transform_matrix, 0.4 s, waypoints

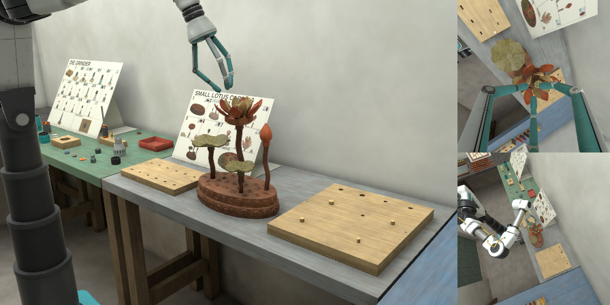R 495 -310 356, 21 -31 -93, 54 -75 37, 28, tips 0 -20 199, 18 10 199, -18 10 199. Base. Camera -303 -1208 543, 63 71 -31, 74 -68 -4
matrix: 0.815 0.539 0.213 0.495 0.580 -0.754 -0.308 -0.310 -0.005 0.374 -0.927 0.356; gripper: 0.028; thumb: 0.000 -0.020 0.199; index: 0.018 0.010 0.199; middle: -0.018 0.010 0.199
base: 0.000 0.000 0.000

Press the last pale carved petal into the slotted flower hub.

matrix: 0.968 0.165 0.190 0.495 0.213 -0.938 -0.272 -0.255 0.134 0.304 -0.943 0.339; gripper: 0.034; thumb: 0.000 -0.023 0.199; index: 0.020 0.011 0.199; middle: -0.020 0.012 0.199
